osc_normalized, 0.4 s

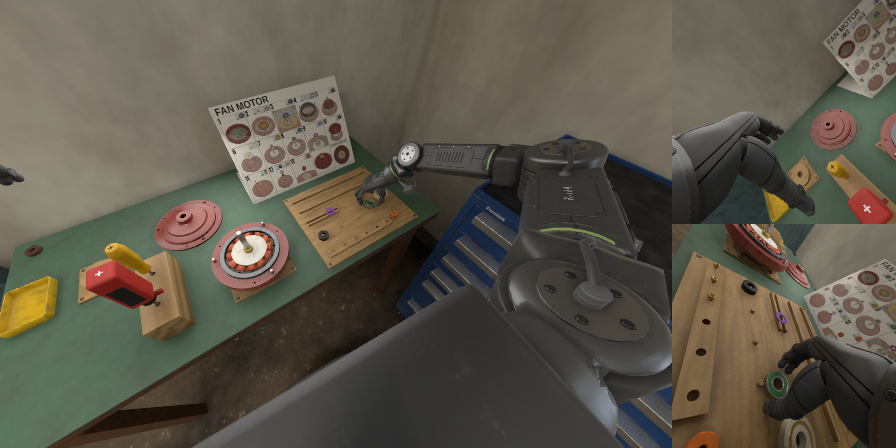R 512 -362 17, 0 0 -100, 56 83 0, 44, tips 13 10 105, 20 67 105, 6 67 105, -8 34 55, -18 33 50. L 502 269 348, 0 0 -100, -100 0 0, 81, tips 13 10 103, 18 -89 104, 3 -90 105, -11 -90 102, -24 -88 86. Base. Camera 119 -34 564, 53 -27 -80, -46 -89 0

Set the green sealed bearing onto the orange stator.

[0.000, -0.001, -0.010, 0.000, 0.000, 0.000, -0.02, 0.000, 0.018, 0.000, 0.000, -0.013, 0.006, -0.006, -0.013, 0.006, 0.000, 0.000, 0.000, 0.000, 0.000, 0.000, 0.000, 0.000, 0.000, 0.000, 0.000, 0.000, -1.00, 0.000, 0.000, 0.000, 0.000, 0.000, 0.000, 0.000, 0.000, 0.000, 0.000, 0.000, 0.000, 0.000, 0.000, 0.000, 0.000, 0.000, 0.000]
